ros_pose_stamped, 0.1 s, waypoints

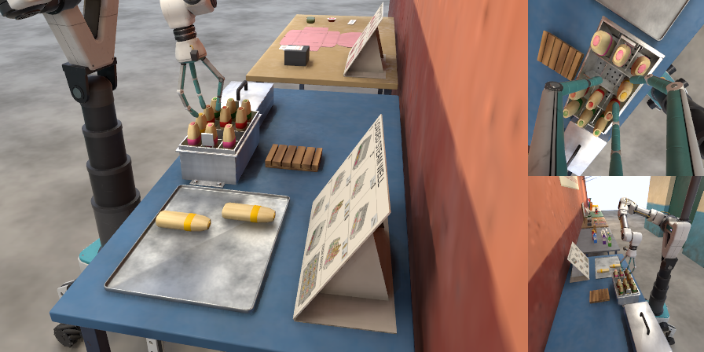R 353 72 184, 18 5 -98, -95 -25 -19, 61, tips 0 -36 200, 32 18 199, -32 18 199. Base. Camera 1107 -1009 689, -41 77 -49, 89 46 -1
pose: {position: {x: 0.3526, y: 0.0724, z: 0.1840}, orientation: {x: -0.790, y: 0.606, z: -0.057, w: 0.077}}
gripper: {position: 0.0606}
thumb: {thumb_x: 0.0000, thumb_y: -0.0361, thumb_z: 0.1995}
index: {index_x: 0.0321, index_y: 0.0182, index_z: 0.1993}
middle: {middle_x: -0.0323, middle_y: 0.0182, middle_z: 0.1993}
base: {forward: 0.0000, left: 0.0000, turn_left: 0.000}

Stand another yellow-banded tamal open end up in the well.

pose: {position: {x: 0.4398, y: 0.0165, z: 0.2049}, orientation: {x: -0.790, y: 0.606, z: -0.056, w: 0.077}}
gripper: {position: 0.0605}
thumb: {thumb_x: 0.0000, thumb_y: -0.0364, thumb_z: 0.1996}
index: {index_x: 0.0316, index_y: 0.0178, index_z: 0.1992}
middle: {middle_x: -0.0318, middle_y: 0.0178, middle_z: 0.1993}
base: {forward: -0.0001, left: -0.0006, turn_left: 0.000}
